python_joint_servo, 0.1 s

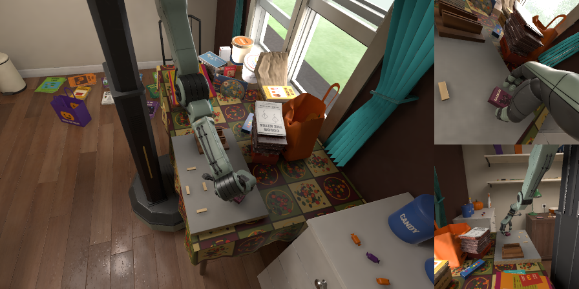R joints 92 38 37 33 -94 -121, 160 -525 851, 1 0 -100, 90 43 1, 59, tips 20 17 149, 31 95 150, 8 95 150, -13 48 80. Torso joints 789. Base. Camera -168 -863 1655, 34 56 -75, 89 -44 8
arm.servo_j([1.610, 0.655, 0.652, 0.568, -1.637, -2.117])
arm.gripper.move(0.059)
arm.move_thumb(0.020, 0.017, 0.149)
arm.move_index(0.031, 0.095, 0.150)
arm.move_middle(0.008, 0.095, 0.150)
arm.move_ring(-0.013, 0.048, 0.080)
torso.move(0.789)
base.move(0.000, 0.000, 0.000)

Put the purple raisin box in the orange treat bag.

arm.servo_j([1.610, 0.681, 0.564, 0.567, -1.583, -2.151])
arm.move_index(0.031, 0.094, 0.150)
arm.move_ring(-0.013, 0.049, 0.080)
base.move(0.000, 0.000, -0.001)
